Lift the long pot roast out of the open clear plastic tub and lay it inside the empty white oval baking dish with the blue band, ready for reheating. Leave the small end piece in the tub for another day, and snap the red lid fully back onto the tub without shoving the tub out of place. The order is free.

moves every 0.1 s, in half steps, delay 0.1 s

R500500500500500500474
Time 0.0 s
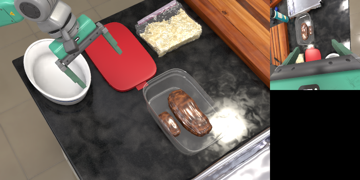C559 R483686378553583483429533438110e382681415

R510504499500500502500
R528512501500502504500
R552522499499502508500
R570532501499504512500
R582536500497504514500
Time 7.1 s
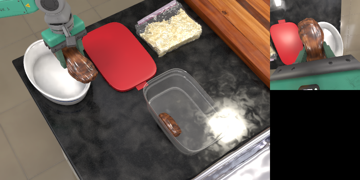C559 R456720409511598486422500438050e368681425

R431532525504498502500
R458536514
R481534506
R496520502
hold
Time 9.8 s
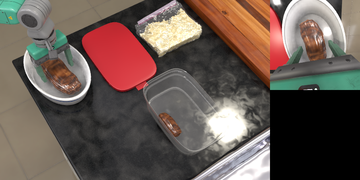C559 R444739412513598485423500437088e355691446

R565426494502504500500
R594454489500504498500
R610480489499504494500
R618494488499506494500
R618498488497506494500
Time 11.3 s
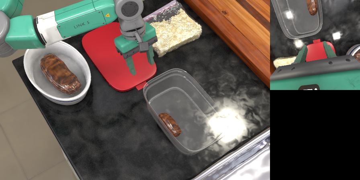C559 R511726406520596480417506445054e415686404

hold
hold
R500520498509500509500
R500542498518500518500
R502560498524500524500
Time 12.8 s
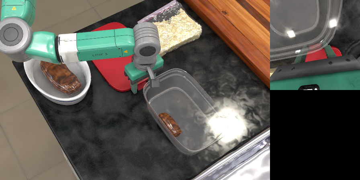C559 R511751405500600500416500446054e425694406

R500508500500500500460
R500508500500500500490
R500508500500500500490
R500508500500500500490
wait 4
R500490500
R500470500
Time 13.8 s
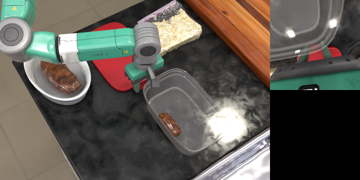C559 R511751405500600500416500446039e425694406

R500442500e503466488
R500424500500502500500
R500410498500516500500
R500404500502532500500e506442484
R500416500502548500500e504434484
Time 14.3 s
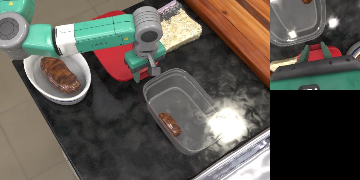C559 R512734405501600500412500452039e425688403

R502438500500558500500e507448489
R504464502500562500500e505460492
R504480502500564498500e503462494
R504490500496562496500e494478497
R506494501495562491500e490500501
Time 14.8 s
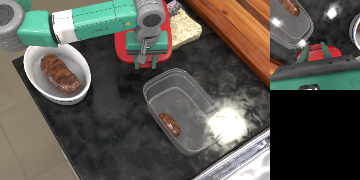C559 R512722406501600499400501502039e426675401

R508498501493562487500
R508500499491562485500
R508500501492560483500e488514503
R510498501492560481500e490510501
R510498501494560479500
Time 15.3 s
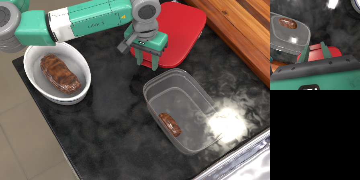C559 R514721406510599489416515552039e424677401

R510498501494560479500
R508498501496560480500
R508500501498562480500
R508500501502562480500
R508500503506560482500
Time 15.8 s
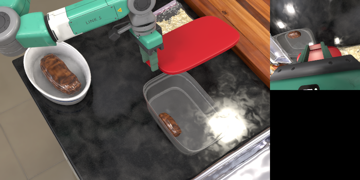C559 R516721406519596477458529586039e422682402

R508500503510560485500
R508500505512562485500e514520505
R506500505512562485500e512502501
R506502503512562485500e508492499
R504504502512562485500e508494499
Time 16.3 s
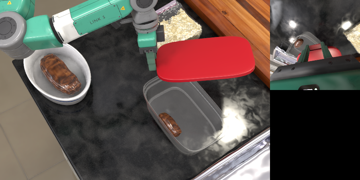C559 R518721407518595475512523597039e425687403

R504506504511562487500e508488497
R504508504513562487500e508496499
R504510502515562487500e508504501
R502514502515562487500e506500501
R502516504513558489500e506500501
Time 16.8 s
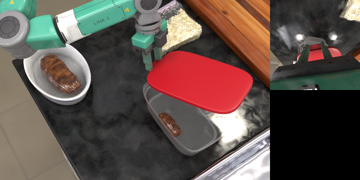C559 R519723408515596477563508577039e427686403

R502512502511546493500e506508503
R500510502509532495500e504514504
R500506500504518496500
hold
hold
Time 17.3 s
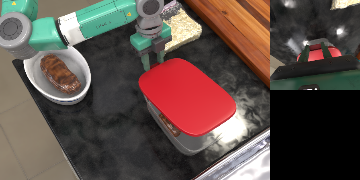C559 R519726408513597480584500555039e428687403

hold
R498506500510500501500
R498512500518500504500
R500514500524500504500
R500512500522500504500
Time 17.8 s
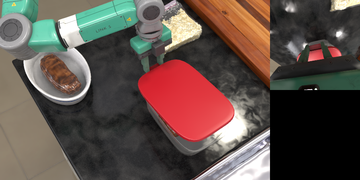C559 R519727408512599488584497555039e428689404

R500514500516500506500
R500516500510500505500
R502514500
R502510500502500502500
R506504499
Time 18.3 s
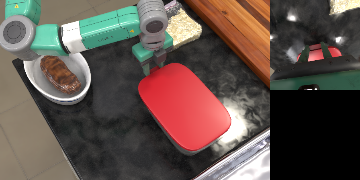C559 R519731408508600499584494554039e430691405

R510500497
R514498497
R514500497
R508500499
R500500500
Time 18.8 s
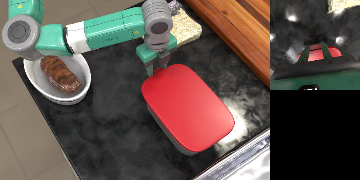C559 R522731408507600499584495554039e433691405

R496500500500500504500
R498502500501500508500
R500500500503500510500e517478494
R500500500503500510500
Re511476493
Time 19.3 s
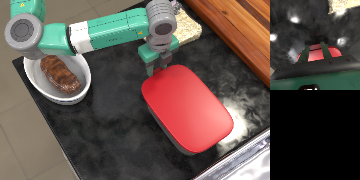C559 R521731408502600500584499554039e435689404

hold
hold
hold
R500500500500500500515
hold
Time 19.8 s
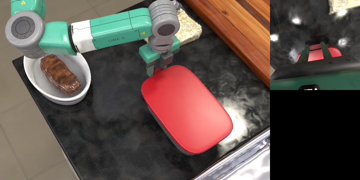C559 R521732408500600501584500554039e436686403

hold
hold
R500488500
R500468498e499464492
R512456479494500497500e503446488
R531458447489500493500e513450491
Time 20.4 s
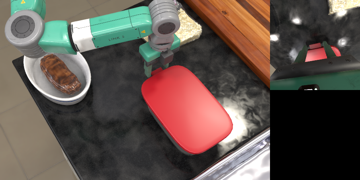C559 R521729408500600501584500554054e436684403

R550472423483500488500e524468496
R562486406477500486500e532474499
R564496400476500483500e532484501
R562498400476500483500e534502505
R553506413477500486500
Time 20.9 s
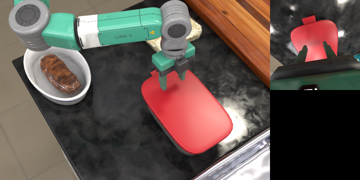C559 R533723389509599486584500554054e442675402

R543520434483500490500
R524532460489500493500
R510532483
R500530498
R500528504
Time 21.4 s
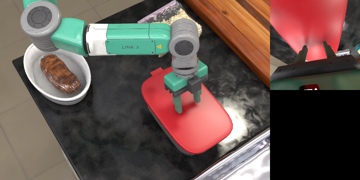C559 R542727375517595475584500554054e447678403

R497528506
R497536506
R495540508
hold
hold
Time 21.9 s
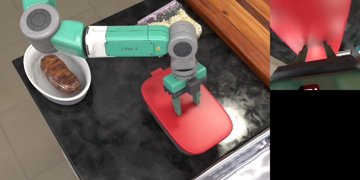C559 R542729375517595473584500554054e446680404

R499518506
R500496502502500502540e508488499
R502466502502500500540e506474497
R500432500502500500540e505460494
R493408507500500500521e493456493
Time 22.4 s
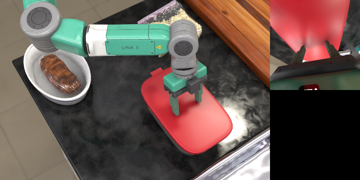C559 R542727375517595474584500554079e447678403

R480402520e487452491
R469410533e475460491
R462424536e469470493
R467444533e468478495
R476464524e482482496
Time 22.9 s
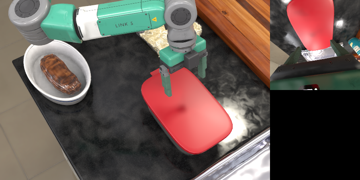C559 R537704380517595473584500554100e442668401

R489482513
hold
hold
hold
hold
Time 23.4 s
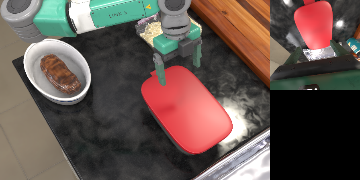C559 R534699383517595474584500554100e440665401

hold
hold
hold
hold
hold
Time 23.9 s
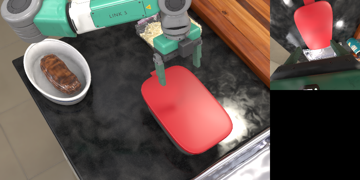C559 R534700383517595474584500554100e440665401

hold
hold
hold
hold
hold
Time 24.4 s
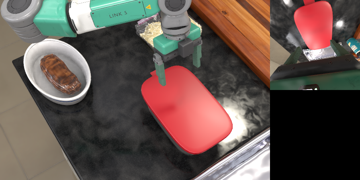C559 R534700383517595474584500554100e440665401

done
